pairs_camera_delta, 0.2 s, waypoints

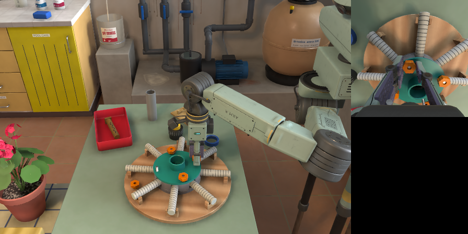R 66 123 1039, 2 83 56, -4 56 -83, 26. Base. Camera 775, -2 -83 -56

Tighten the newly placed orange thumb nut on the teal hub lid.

position x=+0 y=-1 z=+1 rotation rx=+0.7 ry=+25.1 rz=+17.1 grip=-4 | base forward=+0 left=+0 turn_left=+0.0
